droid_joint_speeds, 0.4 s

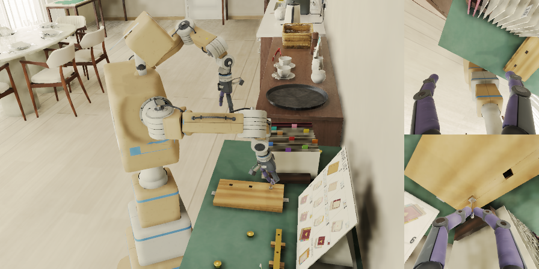R joints 93 29 -122 95 -45 -13 47, 467 -218 62, 30 12 -95, -29 96 3, 2, tips 0 -8 146, 0 10 146. L joints 121 7 -111 91 -73 30 -97, 394 111 265, 0 0 -100, 0 -100 0, 126, tips 0 75 146, 0 -74 147. Torso joints 546. Base. Camera -140 -1368 1007, 23 84 -48, 95 -30 -6

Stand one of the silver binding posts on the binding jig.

[-0.02, 0.08, -0.01, 0.14, 0.09, -0.19, -0.02, 1.00, 0.000, 0.000, 0.000, 0.000, 0.000, 0.000, 0.00, 0.00, 0.00, 0.00, 0.00, 0.00, 0.00, 0.00, 0.000, 0.000, 0.000, 0.000, 0.000, 0.000, 0.000, 0.000, 0.000, 0.000]
